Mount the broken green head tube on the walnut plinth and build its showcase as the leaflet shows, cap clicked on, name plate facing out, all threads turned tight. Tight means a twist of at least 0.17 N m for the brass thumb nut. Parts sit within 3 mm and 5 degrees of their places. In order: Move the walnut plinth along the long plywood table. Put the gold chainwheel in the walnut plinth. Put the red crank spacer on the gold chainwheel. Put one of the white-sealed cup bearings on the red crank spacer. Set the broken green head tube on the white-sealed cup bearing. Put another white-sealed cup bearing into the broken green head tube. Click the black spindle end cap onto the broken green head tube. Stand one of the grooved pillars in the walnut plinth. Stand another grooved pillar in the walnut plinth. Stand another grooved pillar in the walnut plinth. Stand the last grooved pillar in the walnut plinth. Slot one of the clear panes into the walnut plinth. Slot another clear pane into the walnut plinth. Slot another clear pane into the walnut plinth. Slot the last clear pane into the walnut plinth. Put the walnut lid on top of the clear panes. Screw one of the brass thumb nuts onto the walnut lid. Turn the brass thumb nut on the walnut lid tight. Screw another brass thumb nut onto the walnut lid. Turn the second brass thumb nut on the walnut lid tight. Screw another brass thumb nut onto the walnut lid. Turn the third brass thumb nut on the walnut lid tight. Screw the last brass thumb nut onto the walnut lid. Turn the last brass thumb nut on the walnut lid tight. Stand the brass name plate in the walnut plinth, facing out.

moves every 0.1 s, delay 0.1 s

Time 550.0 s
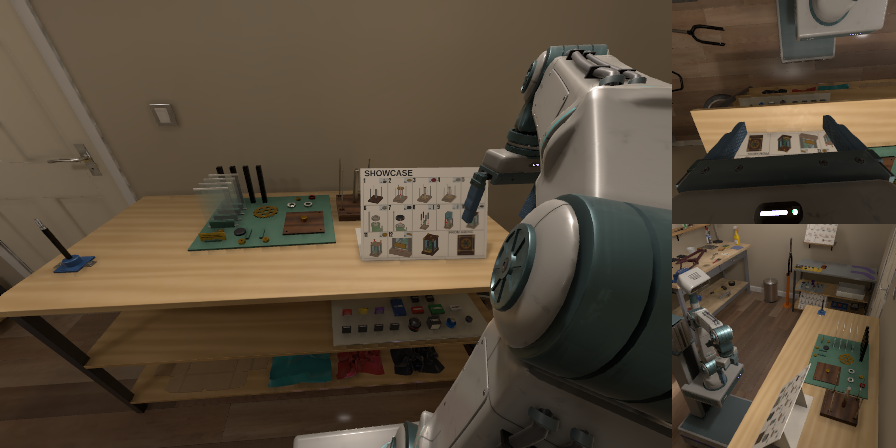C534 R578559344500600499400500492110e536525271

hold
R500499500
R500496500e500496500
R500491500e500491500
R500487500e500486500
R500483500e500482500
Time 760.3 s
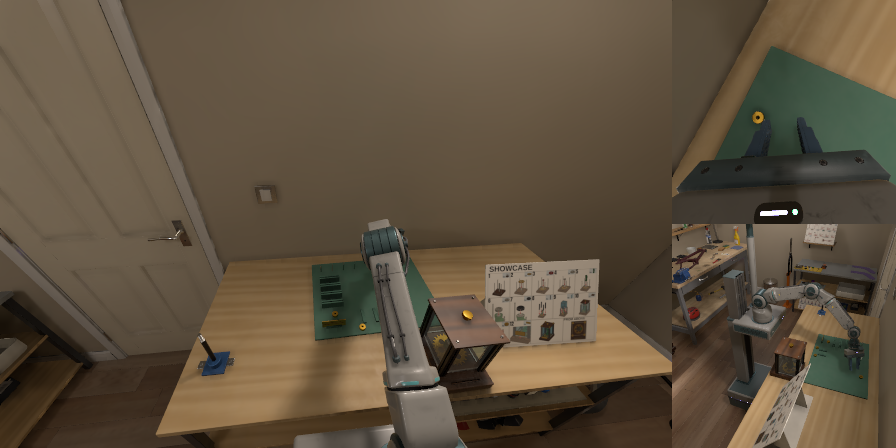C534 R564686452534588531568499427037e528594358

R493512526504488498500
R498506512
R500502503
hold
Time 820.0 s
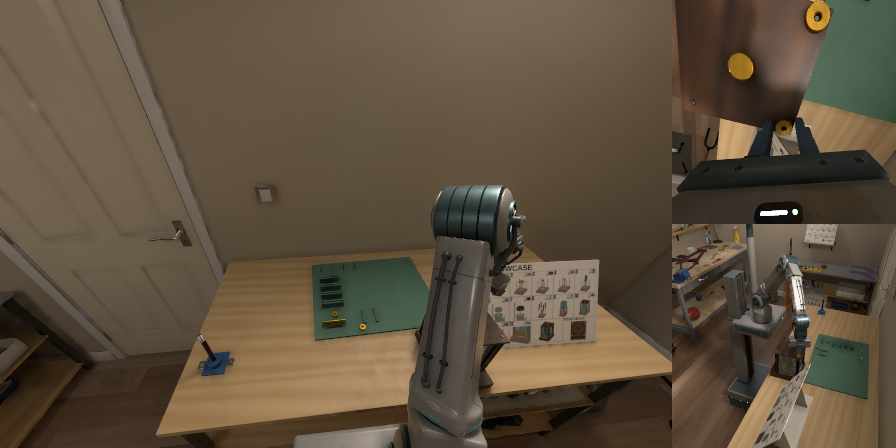C534 R610650368501600499437501578032e550545322

R500500500500438500500
R500500499500438501500e512497490
R500500499500438500500
R500500501500438500500
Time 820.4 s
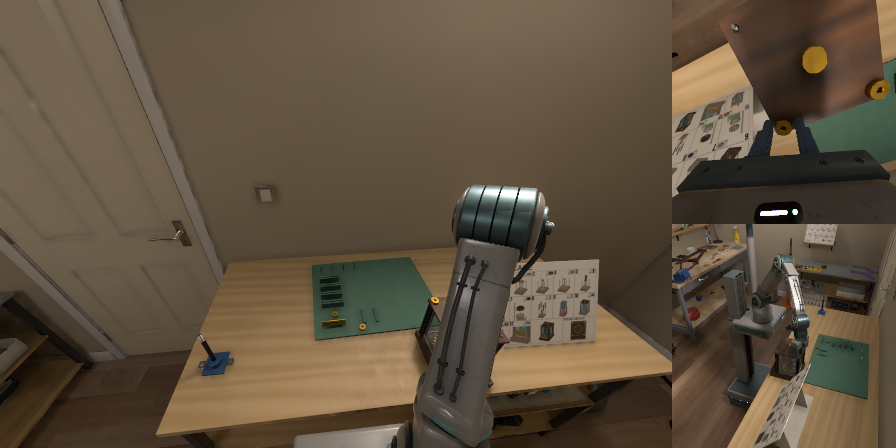C534 R609650368501600499400501499032e556543317

R500499500500438500500
R500500500499438500500
R499500500499438500500
R499500500500438500500
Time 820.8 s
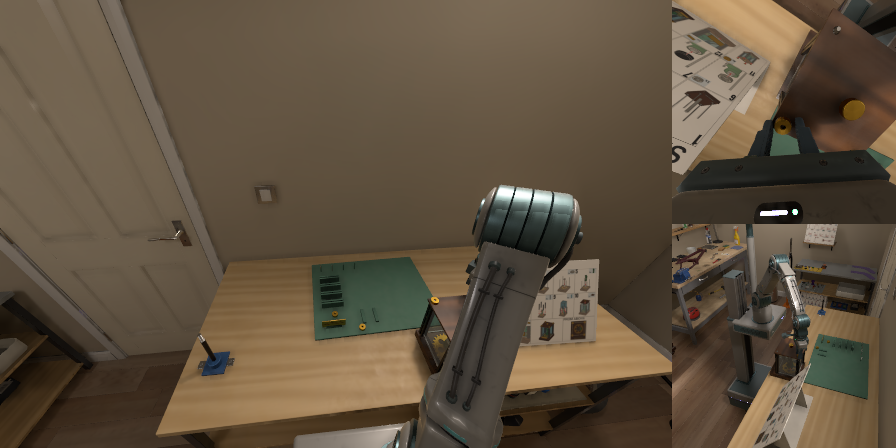C534 R609650368501600499438500422032e561542313

R500500499500439501500
R501500499500439501500
R500500500500438500500
R500500500500438500500
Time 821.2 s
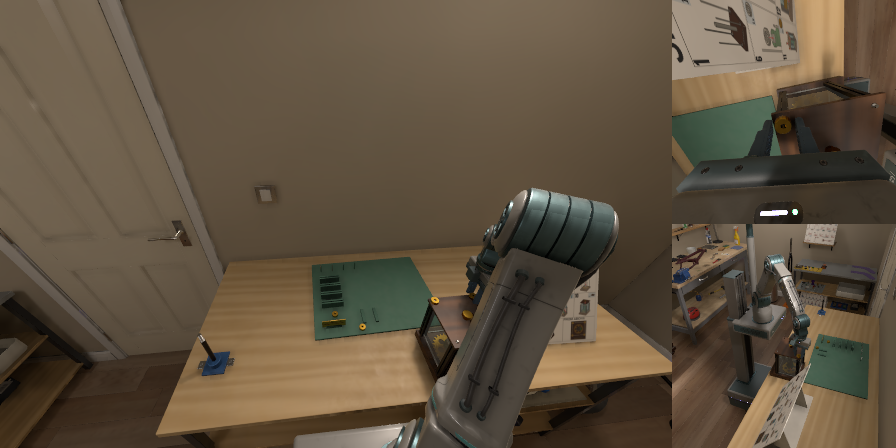C534 R610650368501600499522499402032e567542309

R499500500500441500500
R500500500500458500500
R500500500500477500481e509501495
R500500500500491500500
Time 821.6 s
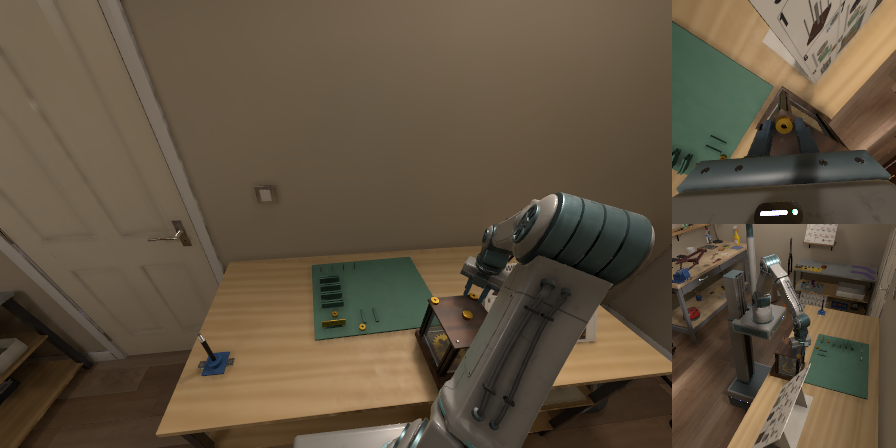C534 R610650368501600499575499433024e571542306

hold
hold
R499500500500504500500
R499500500500523500500
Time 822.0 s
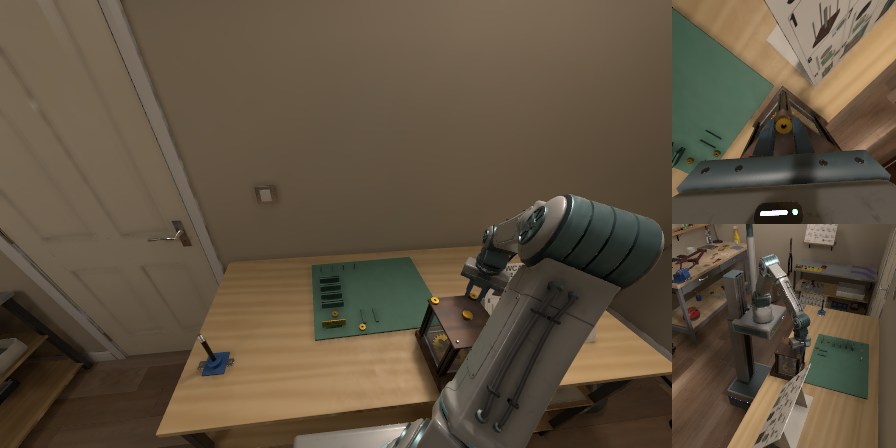C534 R610650368501600499575499434024e572542305

R499500500500545500500
R499500500500557500500
R500500500500559500500
R500500500500558500500
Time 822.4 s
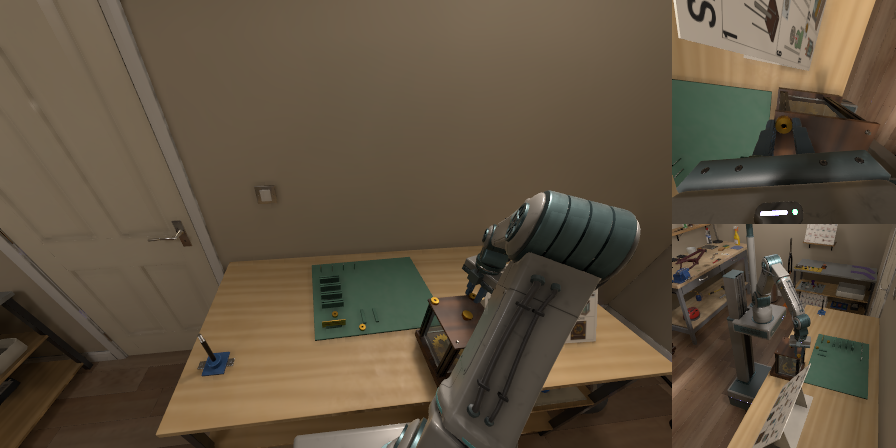C534 R609650368501600499512499401024e567542309

R500500499500558500500
R500500499500559500500
R500500499500559499500
R500500499500559499500
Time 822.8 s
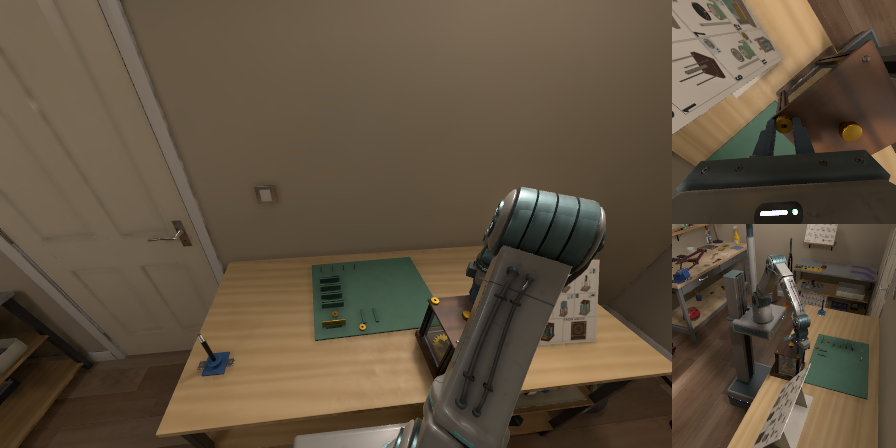C534 R610650369500600499434500425024e563542312

R500500498500559500500
R499500498500559500500
R499500498500558500500
R499500498500558500500
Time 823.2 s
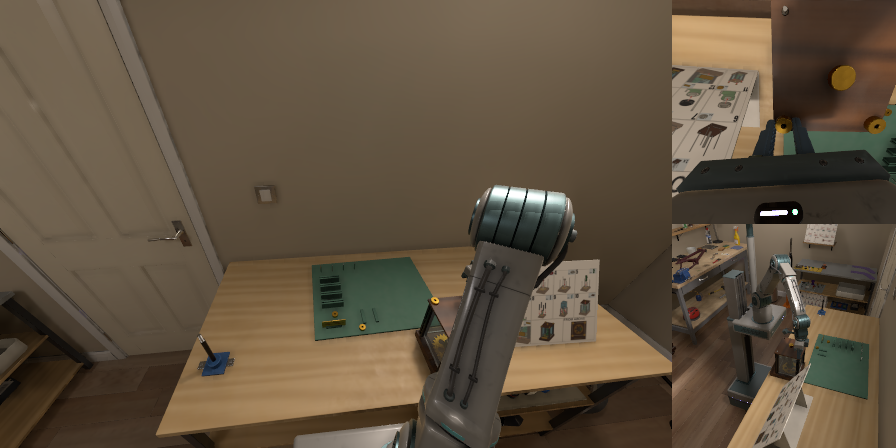C534 R610650369501600500400501500024e558543316

R498500498500559500500
R498500498499559500500
R498500498499559500500
R498500498500558500500
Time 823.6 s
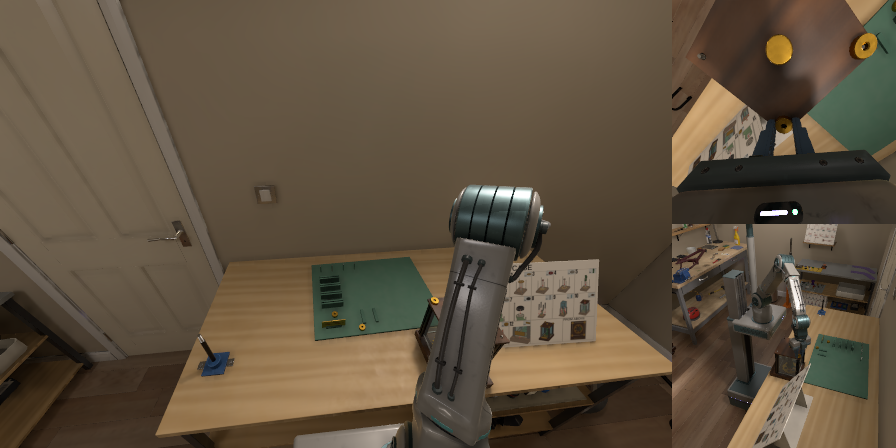C534 R610650369501600500434501575024e552544320

R498500498500558500500e484506513
R498500498500559501500
R497500499500559501500
R497500499500558501500
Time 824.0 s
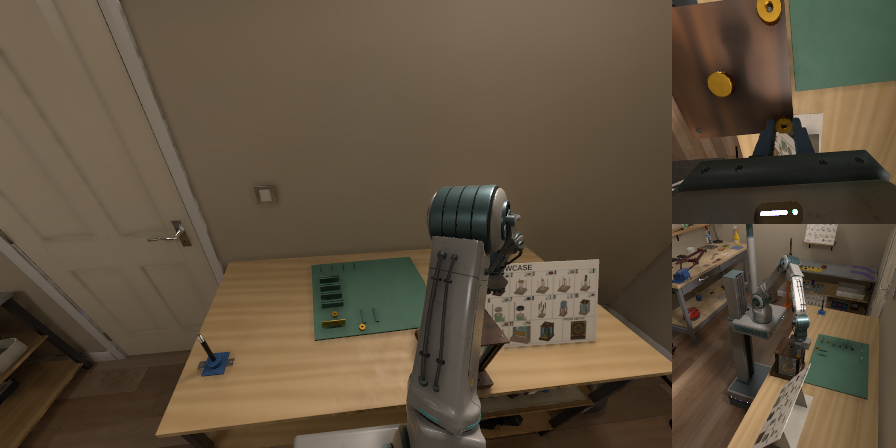C534 R610650368501600499512501599024e546546325

R497500499500558500500
R498500500500559500500
R498500500500559500500
R498500500501558500500
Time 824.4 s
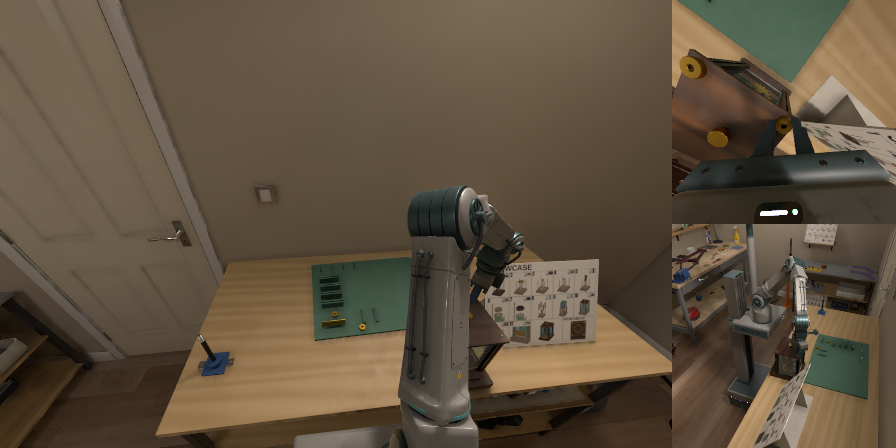C534 R610650368501600499582500557024e541550331

R498500500501558500500e483514516
R499500501500559500500
R499500501500559500500
R499500501500558500500
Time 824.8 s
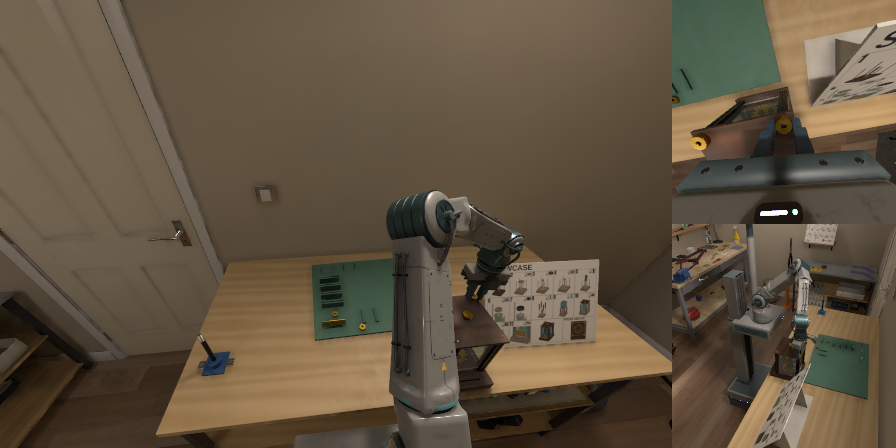C534 R610650368500600499597499476024e534556337

R500500501500558499500
R500500501500559499500
R500500501500555499500
R500500501500535499500
